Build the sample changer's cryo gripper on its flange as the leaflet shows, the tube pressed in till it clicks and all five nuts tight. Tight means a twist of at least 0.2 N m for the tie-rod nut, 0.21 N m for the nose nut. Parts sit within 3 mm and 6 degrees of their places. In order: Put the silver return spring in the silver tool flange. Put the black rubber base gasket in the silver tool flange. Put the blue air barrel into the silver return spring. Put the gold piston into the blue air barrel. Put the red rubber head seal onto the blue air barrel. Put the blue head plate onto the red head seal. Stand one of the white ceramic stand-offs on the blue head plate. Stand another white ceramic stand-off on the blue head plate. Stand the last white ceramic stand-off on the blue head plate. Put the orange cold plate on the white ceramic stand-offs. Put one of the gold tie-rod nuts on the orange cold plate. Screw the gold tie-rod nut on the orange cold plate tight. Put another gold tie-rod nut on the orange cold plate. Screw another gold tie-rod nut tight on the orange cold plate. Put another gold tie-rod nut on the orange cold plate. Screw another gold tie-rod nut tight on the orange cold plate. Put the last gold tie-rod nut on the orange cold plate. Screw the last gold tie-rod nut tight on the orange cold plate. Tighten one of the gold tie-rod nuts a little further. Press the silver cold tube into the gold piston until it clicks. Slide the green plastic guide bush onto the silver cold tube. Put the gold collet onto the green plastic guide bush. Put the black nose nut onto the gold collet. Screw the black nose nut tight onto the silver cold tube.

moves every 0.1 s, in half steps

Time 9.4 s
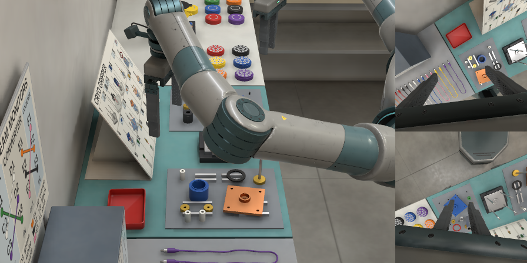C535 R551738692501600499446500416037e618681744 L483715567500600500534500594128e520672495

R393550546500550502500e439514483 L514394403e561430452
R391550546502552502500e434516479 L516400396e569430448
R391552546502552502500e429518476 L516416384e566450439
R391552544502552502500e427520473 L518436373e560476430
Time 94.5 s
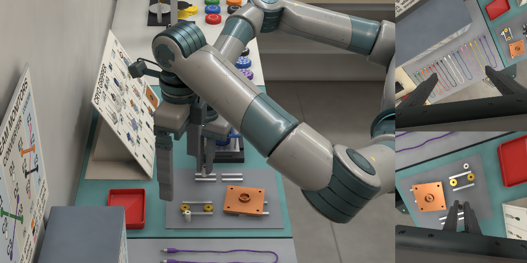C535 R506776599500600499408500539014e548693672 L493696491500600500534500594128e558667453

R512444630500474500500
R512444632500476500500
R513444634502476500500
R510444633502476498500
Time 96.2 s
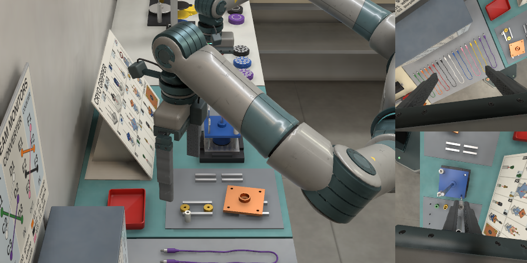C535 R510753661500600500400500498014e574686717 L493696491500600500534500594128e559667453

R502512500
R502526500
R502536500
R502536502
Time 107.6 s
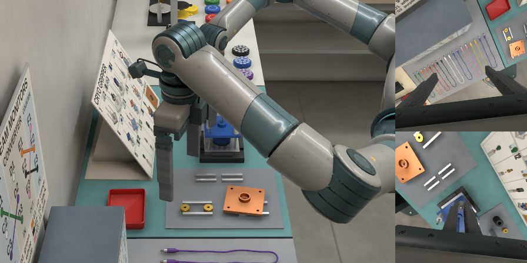C535 R510771641500600500428500570014e565687705 L493696491500600500534500594128e558667453

R504536501
hold
R504506499498500500510
hold
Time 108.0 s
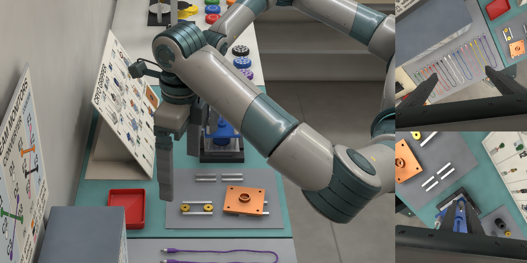C535 R510775641499600500428500570023e564690706 L493696491500600500534500594128e559667453

R502500502
R502500502500500500500
hold
hold
hold
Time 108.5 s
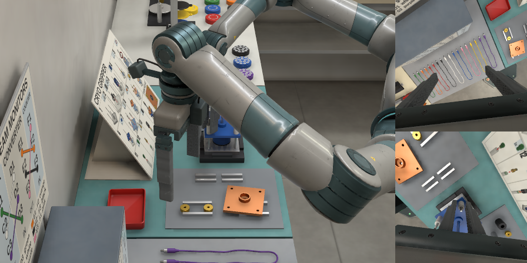C535 R510775641500600499428500570024e564690706 L493696491500600500534500594128e559667453

R502480502e501486496
R502460500
R505430495500504500500
R509414486498508502500
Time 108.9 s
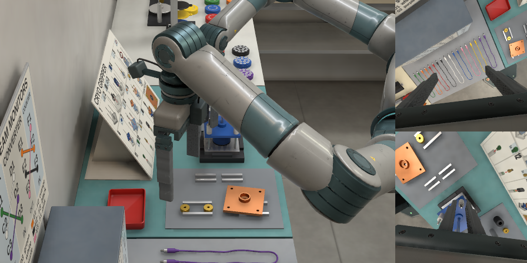C535 R510768641500600499429500570024e565687705 L493696491500600500534500594128e559667453

R519422465498518502500
R529448445497528505500
R539488424495538507500
R543518413496544509500
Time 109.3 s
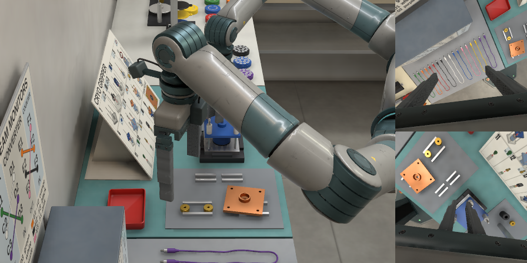C535 R514760633497600498439500579024e566680703 L493696491500600500534500594128e559667453

R546540408494546510500e476490454
R547548404494548510500e472490447
R547552404494548510500
R549552403494548510500
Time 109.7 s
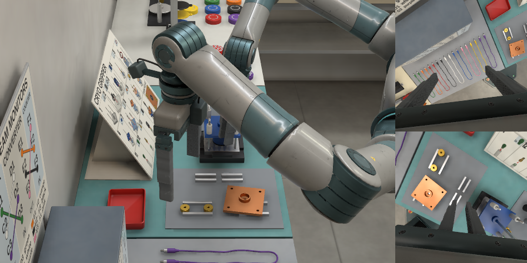C535 R522769616490599497465499594024e562678694 L493696491500600500534500594128e558667453

R549554405496548509500
R549554407498550511540
R548554408498550511540
R548552408498548511540
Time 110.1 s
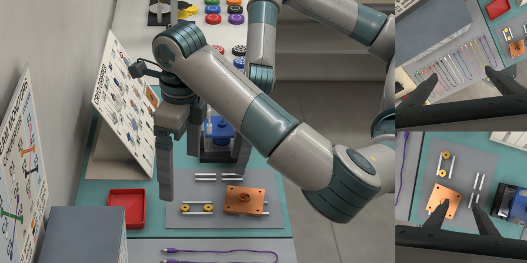C535 R528777602485599500489499599063e555677680 L493696491500600500534500594128e558667453

R543548415498544511540
R539542426498540509540
R528538449497528507514
R518534470499516504500e485516452
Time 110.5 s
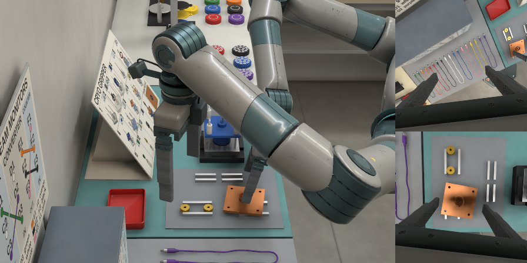C535 R535785589480598503513500599116e550680664 L493696491500600500534500594128e558667453

R510524488498508502500
hold
hold
hold
hold
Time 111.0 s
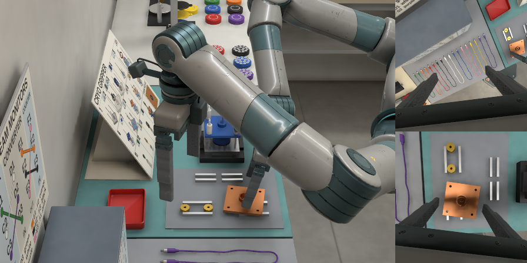C535 R536788588479598503515500599116e550681660 L493696491500600500534500594128e558667453

R502510502
R500524502
R500536502
R500540502
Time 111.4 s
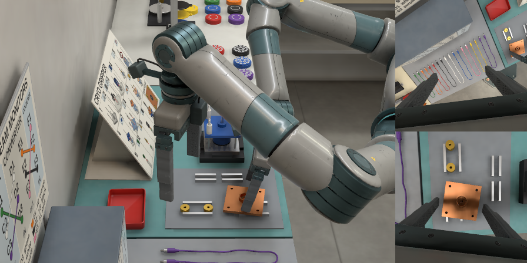C535 R535791588479598503515500599116e549683660 L493696491500600500534500594128e558667453

R502536502
R502530502
R502520502
R502510502
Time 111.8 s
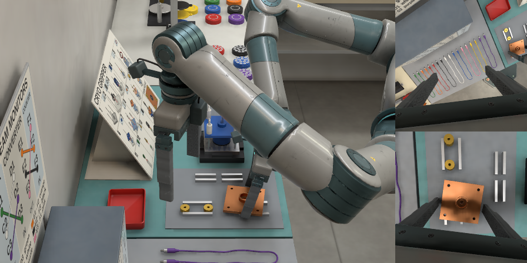C535 R535797588479598503515500599116e547687659 L493696491500600500534500594128e558667453

hold
hold
R502498502500500500475
hold
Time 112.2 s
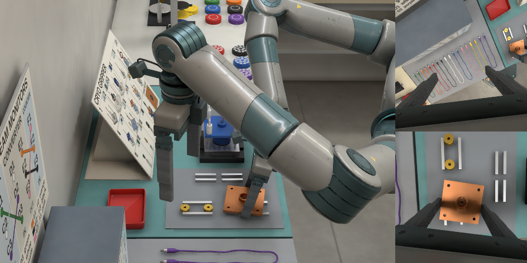C535 R535797588479598503515500599103e547688659 L493696491500600500534500594128e558667453

hold
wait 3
R502482502
R502462502
R502428500e516450507
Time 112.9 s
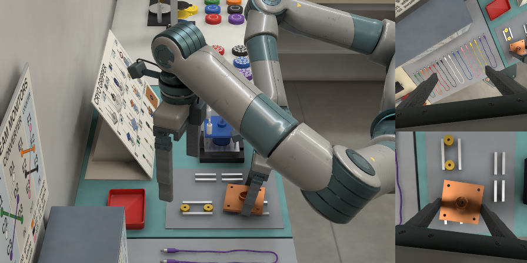C535 R535795588480598503515500599104e548687660 L493696491500600500534500594128e558667453

R502400502e523430513
R502374508500498502500e532420524
R500366520e538422541
R494368540500496502500e543426558
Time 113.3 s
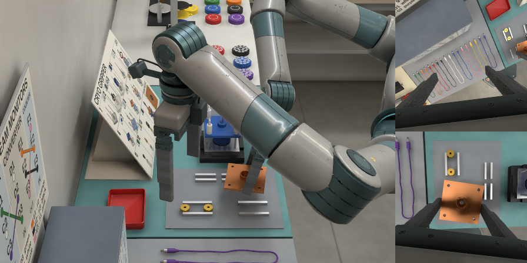C535 R535776590479598503515500599104e552675664 L493696491500600500534500594128e559667453

R490378559e549434573
R485390581500494500500e552446591
R482402594500494500500e555460601
R482410604500492500500e558470606
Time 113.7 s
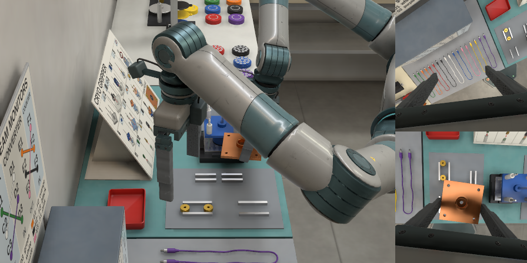C535 R532759603480598502511500599104e560665678 L493696491500600500534500594128e558667453

R480416607500492502500e561476603
R481418609500492502500e563482601
R481418609500492502500e565486594
R481416609500492502500e567488590
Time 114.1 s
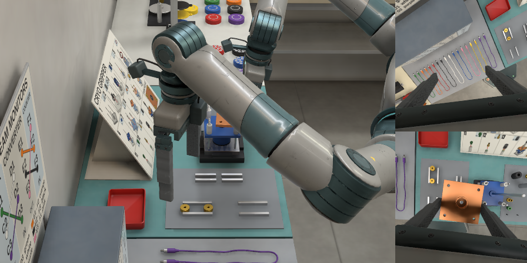C535 R528746620480598501506500600104e570662695 L493696491500600500534500594128e558667453

R481418609500492502500e568492586
R481418609500494502500e564496576
R481418609500494502500e562498570
R481424602500494502500e556502561
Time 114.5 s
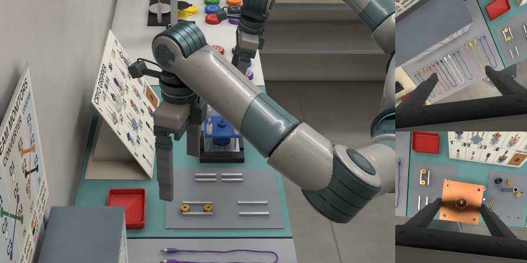C535 R525735636479598500503500600104e581661709 L493696491500600500534500594128e559667453

R484438596500492502500e548506553
R488470576e534514542
R492502559500496502500e519522533
R495526536e507524521
